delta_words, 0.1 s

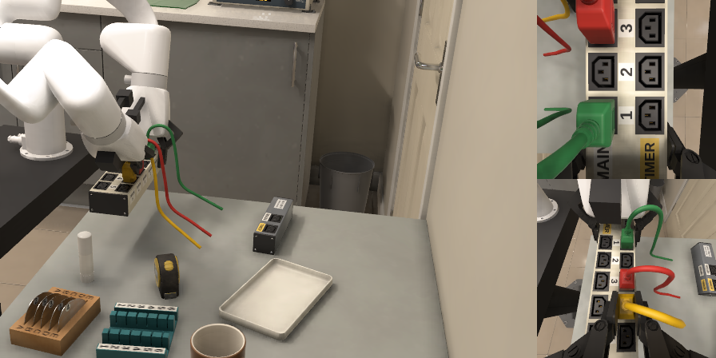R -240 523 1199, 11 73 68, 99 -4 -13, 21. L -239 579 1354, -5 93 -37, -99 0 13, 75. Camera 711, 2 41 91, 100 -5 0

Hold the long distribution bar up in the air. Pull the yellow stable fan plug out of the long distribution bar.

R right 4 up 1 near 5 tipaway 5 tipleft 3 close 21 L near 1 tipaway 1 close 10
